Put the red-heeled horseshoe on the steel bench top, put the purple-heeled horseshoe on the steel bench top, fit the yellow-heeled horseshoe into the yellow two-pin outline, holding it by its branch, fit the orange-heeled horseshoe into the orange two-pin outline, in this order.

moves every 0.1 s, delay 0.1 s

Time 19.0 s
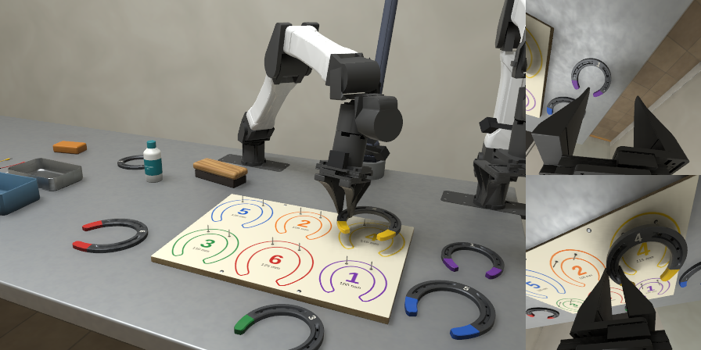C521 R539592444481597485580506441019 L607578427498600491599500486075

R506501492
R504497491
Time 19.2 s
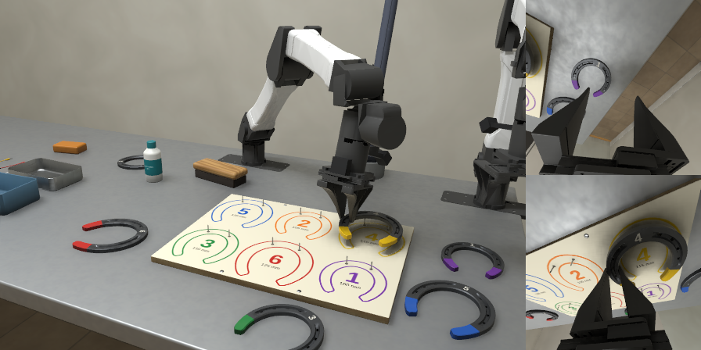C521 R540593444481597485580507441019 L607578427498600491599500486075

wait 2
R506489492495501497500
R507483491494500495500
R507482490
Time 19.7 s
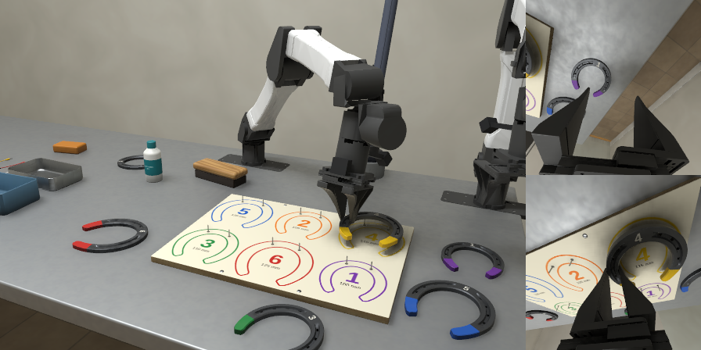C521 R539593444481597485580506441019 L607578427498600491599500486075

hold
hold
